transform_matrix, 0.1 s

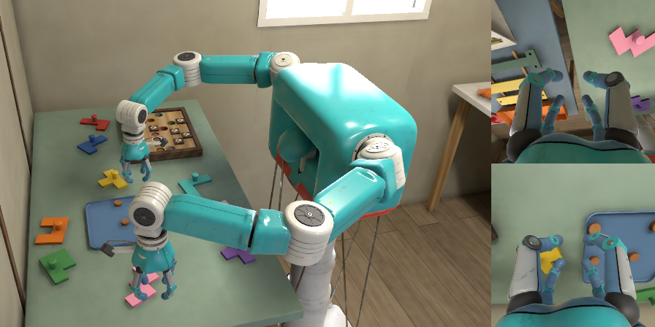R 525 -246 70, -1 0 -100, 74 67 -1, 43, tips 0 -28 123, 28 0 123, 0 28 123, -28 0 123. L 577 321 177, 1 1 -100, 52 -85 -1, 45, tips 0 29 123, 29 0 123, 0 -29 123, -29 0 123. Base. Camera 696 1074 993, -31 -77 -55, -94 33 6
right matrix: -0.674 0.739 -0.010 0.525 0.739 0.674 0.000 -0.246 0.007 -0.007 -1.000 0.070; gripper: 0.043; thumb: 0.000 -0.028 0.123; index: 0.028 0.000 0.123; middle: 0.000 0.028 0.123; ring: -0.028 0.000 0.123
left matrix: 0.854 0.520 0.006 0.577 0.520 -0.854 0.011 0.321 0.011 -0.006 -1.000 0.177; gripper: 0.045; thumb: 0.000 0.029 0.123; index: 0.029 0.000 0.123; middle: 0.000 -0.029 0.123; ring: -0.029 0.000 0.123
base: 0.000 0.000 0.000

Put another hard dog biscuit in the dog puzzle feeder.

right matrix: -0.674 0.739 -0.005 0.551 0.739 0.674 0.001 -0.184 0.004 -0.003 -1.000 0.069; index: 0.029 0.000 0.123
left matrix: 0.854 0.520 0.005 0.577 0.520 -0.854 0.011 0.321 0.010 -0.006 -1.000 0.177; gripper: 0.044; thumb: 0.000 0.028 0.123; index: 0.028 0.000 0.123; ring: -0.028 0.000 0.123
